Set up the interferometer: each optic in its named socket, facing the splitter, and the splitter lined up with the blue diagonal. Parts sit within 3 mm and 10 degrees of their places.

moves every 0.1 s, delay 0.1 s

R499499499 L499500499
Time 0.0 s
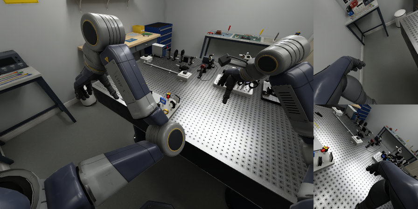C544 R571574349495600507523494597096t515488623i521606624m504606625r487607622l472604602e612574279 L448567334507600504597495477096t515512623i521394624m504394625r487393622l472396602e506575294 E507544

B501502500
B502506499
B505512497
B507519495
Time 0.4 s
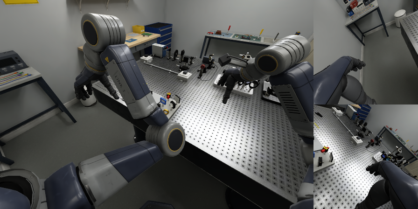C544 R571574349495600507523494597096t515488623i521606624m504606625r487607622l472604602e612574279 L448567335506600504597495477096t515512623i521394624m504394625r487393622l472396602e505575295 E507544

B510525494
B512531493
R497499499 L497500499 B515537491
B517542490
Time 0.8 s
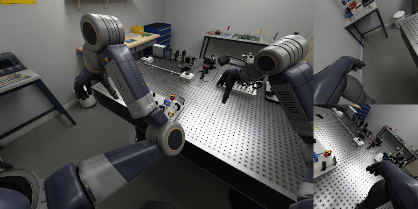C544 R570574349495600507522494597096t515488623i521606624m504606625r487607622l472604602e613574279 L448567335506600504597495477096t515512623i521394624m504394625r487393622l472396602e507575294 E507544

B518546489
B520550488
B522554486
B523558486
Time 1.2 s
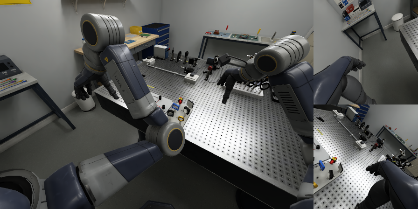C544 R571574349495600507523494597096t515488623i521606624m504606625r487607622l472604602e614574278 L448567335506600504597495477096t515512623i521394624m504394625r487393622l472396602e507575293 E507544

B524561485
B526563485
B527565484
B527567484
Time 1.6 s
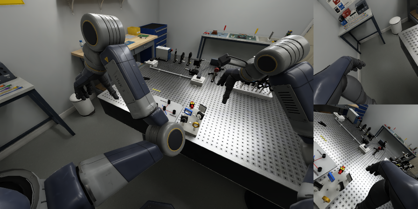C544 R571574349495600507523494597096t515488623i521606624m504606625r487607622l472604602e615574278 L448567335506600504597495477096t515512623i521394624m504394625r487393622l472396602e508575293 E507544

B527568484
B527567484
B527567484
B527566484
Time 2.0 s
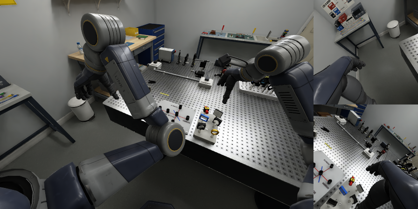C544 R571574349495600507523494597096t515488623i521606624m504606625r487607622l472604602e615574278 L448567334507600504597495477096t515512623i521394624m504394625r487393622l472396602e509575293 E507544

B526565484
B525562485
B524560486
B523556486
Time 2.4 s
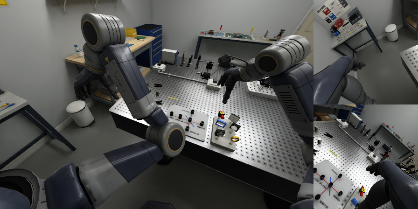C544 R571574349495600507523494597096t515488623i521606624m504606625r487607622l472604602e615574277 L448567334507600504597495477096t515512623i521394624m504394625r487393622l472396602e509575293 E507544

B521553487
B520549488
B518544489
B516539490
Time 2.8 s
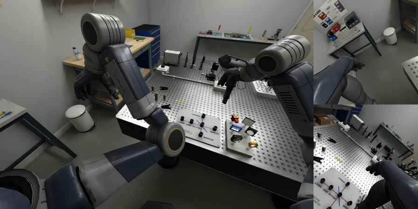C544 R571574349495600507523494597096t515488623i521606624m504606625r487607622l472604602e615574278 L448567334507600504597494477096t515512623i521394624m504394625r487393622l472396602e508575293 E507544

B513534492
B511528494
B508522495
B506516496
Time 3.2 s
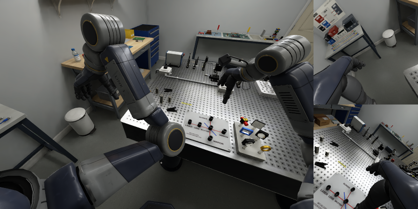C544 R571574349495600507523494597096t515488623i521606624m504606625r487607622l472604602e614574278 L448567334507600504597494477096t515512623i521394624m504394625r487393622l472396602e507575293 E507544

B504510497
hold
hold
hold
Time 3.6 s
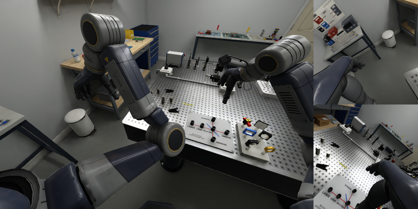C544 R571574349495600507523494597096t515488623i521606624m504606625r487607622l472604602e613574278 L448567334507600504597494477096t515512623i521394624m504394625r487393622l472396602e506575294 E507544

hold
hold
hold
hold
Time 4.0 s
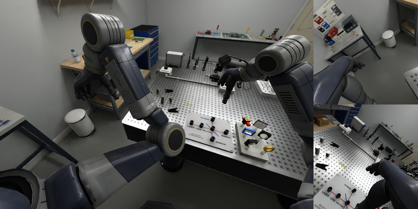C544 R571574349495600507523494597096t515488623i521606624m504606625r487607622l472604602e612574279 L448567334506600504597495477096t515512623i521394624m504394625r487393622l472396602e505575295 E507544

hold
hold
E498500
E482499
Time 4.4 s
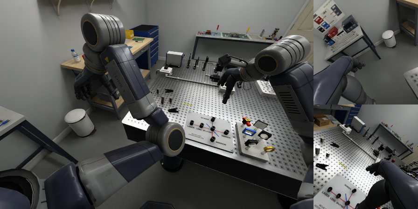C544 R571574349495600507523494597096t515488623i521606624m504606625r487607622l472604602e612574279 L448567334506600504597495477096t515512623i521394624m504394625r487393622l472396602e505575294 E507544

E452498
E418497
E391496
E378495
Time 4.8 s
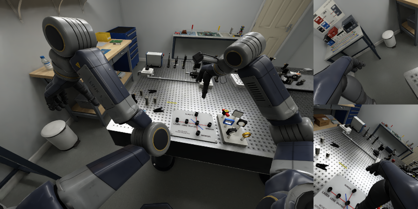C543 R543575362494600506501494600096t515488623i521606624m504606625r487607622l472604602e599575302 L426567320505600505600495499096t515512623i521394624m504394625r487393622l472396602e491575294 E494543

E384496
E407496
E442498
hold
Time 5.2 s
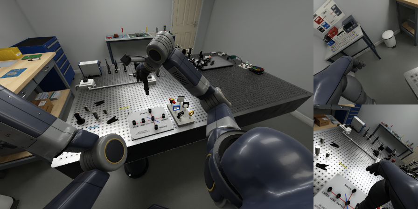C542 R478575367492600502455494589096t515488623i521606624m504606625r487607622l472604602e555575339 L393567277502600507590495544096t515512623i521394624m504394625r487393622l472396602e463576283 E467542

hold
hold
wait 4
Ri499500500m500493500r500499500
Ri497500500m500467494r500480501l501492504
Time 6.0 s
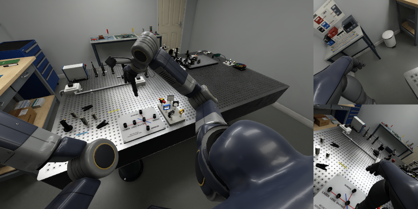C542 R470575365492600502450494586096t515488623i521606624m504606625r487607622l472604602e548575342 L390568270502600507587495550096t515512623i521394624m504394625r487393622l472396602e460576281 E464542

Ri495500500m501444473r501448487l503463506
Ri495500500m502448456r502437457l507439486
Rm501471460r502456447l507445457
Rm501491478r502484459l505472452
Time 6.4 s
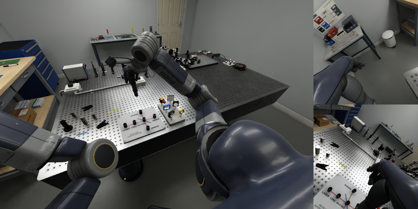C542 R470575365492600502450494586075t515488623i517605624m505552601r488556608l474567608e548575342 L390568270502600507587495550096t515512623i521394624m504394625r487393622l472396602e460576281 E464542

Rm501498493r501498486l501496471
Rm501499494r500500498l500501491
Rm500500495r500500498l500500498
Rt500505502i500490502r500501496l500500498
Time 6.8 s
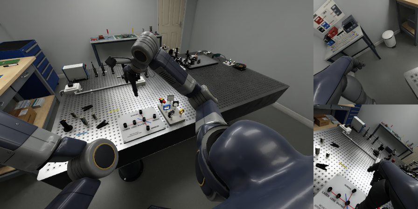C542 R470575365492600502450494586071t515488623i515605624m506543578r490539570l479539561e548575342 L390568270502600507587495550096t515512623i521394624m504394625r487393622l472396602e460576281 E464542

Ri500492502
R500498498t500511503i500485503m500500498r500500497l500500498
Rt500506500i500498500m501500500r500500499l501500500
Rm500500501l500500501
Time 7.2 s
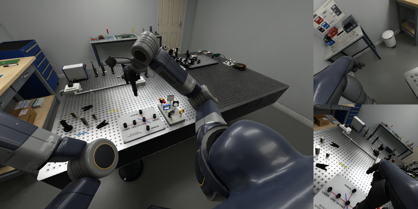C542 R470575365492600502450494586061t515493625i515596626m506544574r490540566l479539559e548575342 L390568270502600507587495550096t515512623i521394624m504394625r487393622l472396602e460576281 E464542

Rm500500501r500500501l500500501
Rt500505501i500493501m500500499r500501500l500500499
Rt499500500i499500500m500500499r500500501l501500500
Ri500501500l501500500
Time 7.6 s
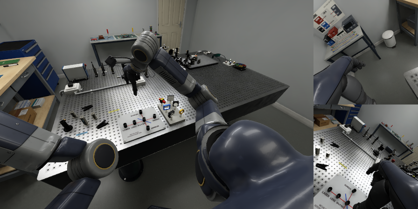C542 R470575365492600502450494586056t515498624i515595626m506544574r490540566l479539560e548575342 L390568270502600507587495550096t515512623i521394624m504394625r487393622l472396602e460576281 E464542

R499499497t500498499m500500501
hold
hold
R500498498
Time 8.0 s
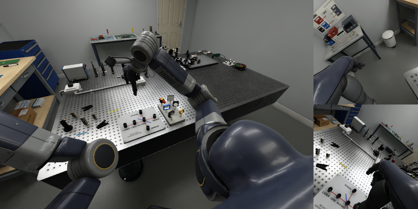C542 R469575365492600502450494586056t515498624i515595626m506544574r490540566l479539560e548575342 L390568270502600507587495550096t515512623i521394624m504394625r487393622l472396602e460576281 E464542

hold
R500499498
R500500498
R502502499500498499500
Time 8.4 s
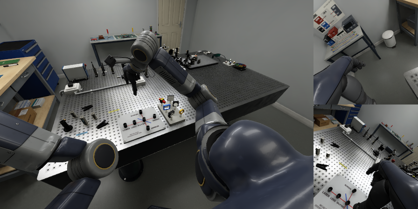C542 R470574365492600502450494586056t515498624i515595626m506544574r490540567l479539560e548575342 L390568270502600507587495550096t515512623i521394624m504394625r487393622l472396602e460576281 E464542

R506505501501496497500
R509508502501493496500
R513510503501490495500
R516513505501488494500
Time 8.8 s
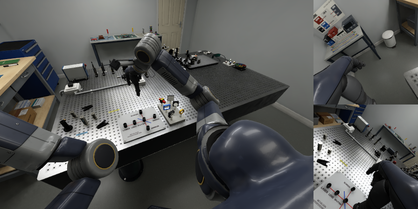C542 R473577366496600502443496582056t515498624i515595626m506544574r490540567l479539560e550576342 L390568270502600507587495550096t515512623i521394624m504394625r487393622l472396602e460576281 E464542

R519515506502486493500
R521517506503484492500e521508492
R524518506503482493500e523508490
R526519506503480493500e525513487
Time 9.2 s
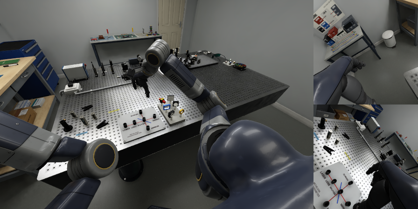C542 R482584369506600506426501567056t515498624i515595626m506544575r490540567l479539560e558580339 L390567270502600507587495550096t515512623i521394624m504394625r487393622l472396602e460576281 E464542

R527520506504479494500e524514485
R528520506506479495500e525514483
R528519505507478496500e525515481
R528518505508478497500e523514480
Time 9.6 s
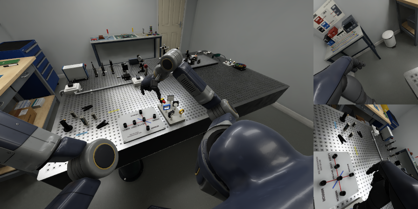C542 R494594373511598515409504541056t515498624i515595626m506544575r490540567l479539560e568586332 L390568270502600507587495550096t515512623i521394624m504394625r487393622l472396602e459576281 E464542

R526517505508478499500e521514479
R525515504509479500500e520514478
R524513504511481500500e518514477
R522512504512482501500e516513477
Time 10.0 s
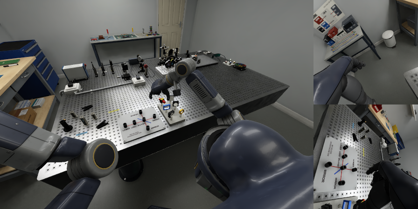C542 R505601376505595531401502511056t515498624i515595626m506544575r490540567l479539560e578592323 L390567270502600507587495550096t515512623i521394624m504394625r487393622l472396602e459576281 E464542

R520510503512484502500e514512478
R519508503512486502500e512511479
R516506502512488502500e509510481
R514504502511490502500e507508484
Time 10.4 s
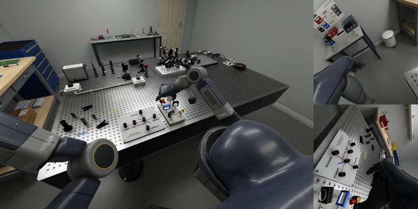C542 R513605379494588547401499488056t515498624i515595626m506544575r490540567l479539560e584597313 L390568270502600507587495550096t515512623i521394624m504394625r487393622l472396602e459576281 E464542

R512503502510492501500e506507486
R510502501509494501500e504506488
R507501500507495501500e503505491
R504500500505497501500e502502494
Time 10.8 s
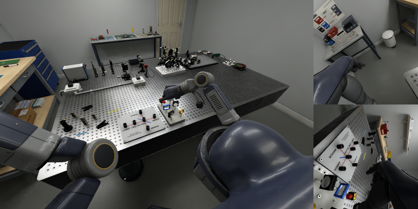C542 R518606380486580558403499477056t515498624i515595626m506544575r490540567l479539560e587601306 L390568270502600507587495550096t515512623i521394624m504394625r487393622l472396602e459576281 E464542

R502500500e501501498
hold
hold
hold
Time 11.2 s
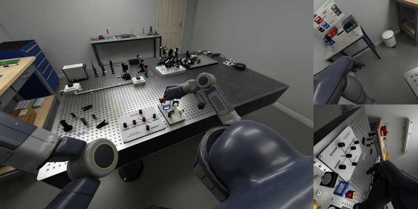C542 R519606381484578560403500475056t515498624i515595626m506544575r490540567l479539560e588601304 L390567270502600507587495550096t515512623i521394624m504394625r487393622l472396602e459576281 E464542

R500504500t500503500
R499510502t500506500i500496499
R498518505501499500500t500506500
R498526509t500506500i500496500
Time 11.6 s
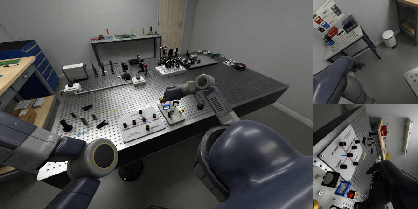C542 R518609382484578560403500475051t515502624i515593625m506544575r490540567l479539560e587603304 L390567270502600507587495550096t515512623i521394624m504394625r487393622l472396602e459575281 E464542

R497531511500499499500t500506500i500494500
R497532510t500506500i500493500e492509500
R497528508t500505500i500495500e493507499
R498522506t500505500i500494500e494506499
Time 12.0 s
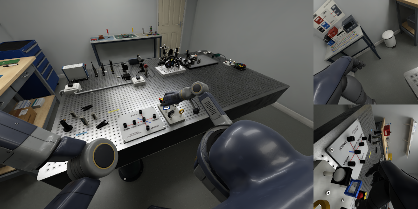C542 R517623387484578560404500474041t515509624i515586625m506544575r490540567l479539560e584607303 L390567270502600507587495550096t515512623i521394624m504394625r487393622l472396602e459575281 E464542

R498515504t500505500i500494500
R499510502
R499504501t500503500i500495500
Rt500503500i500495500
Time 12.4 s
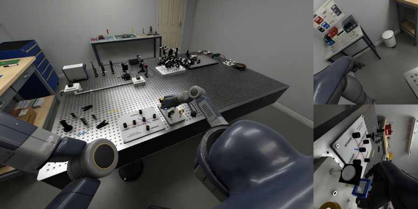C542 R517630389484578560404500474033t515514624i515580625m506544575r490540567l479539560e581610303 L390568270502600507587495550096t515512623i521394624m504394625r487393622l472396602e459576281 E464542

Rt500503500i500495500
Rt500504500i500495500
Rt500502500i500498500r500500499
Rt500509499i501492499m500500498r500500498l500500498
Rt501515497i502485497m500500497r500500497l500500497
